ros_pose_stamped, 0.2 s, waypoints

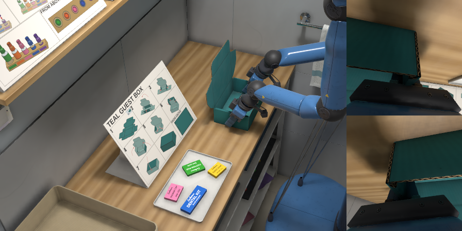R 447 -103 30, 49 -6 -87, -2 100 -7, 17. L 440 123 21, 46 2 -89, -2 100 1, 13. Base. Camera -48 1460 1309, 37 -66 -66, -89 -45 -6
right_pose: {position: {x: 0.4470, y: -0.1026, z: 0.0302}, orientation: {x: -0.018, y: 0.967, z: -0.033, w: 0.250}}
right_gripper: {position: 0.0167}
left_pose: {position: {x: 0.4400, y: 0.1235, z: 0.0211}, orientation: {x: -0.007, y: 0.971, z: 0.006, w: 0.239}}
left_gripper: {position: 0.0130}
base: {forward: 0.0000, left: 0.0000, turn_left: 0.000}

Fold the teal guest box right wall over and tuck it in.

right_pose: {position: {x: 0.4471, y: -0.1042, z: 0.0272}, orientation: {x: -0.019, y: 0.968, z: -0.039, w: 0.248}}
right_gripper: {position: 0.0000}
left_pose: {position: {x: 0.4402, y: 0.1238, z: 0.0149}, orientation: {x: -0.005, y: 0.968, z: 0.002, w: 0.249}}
left_gripper: {position: 0.0038}
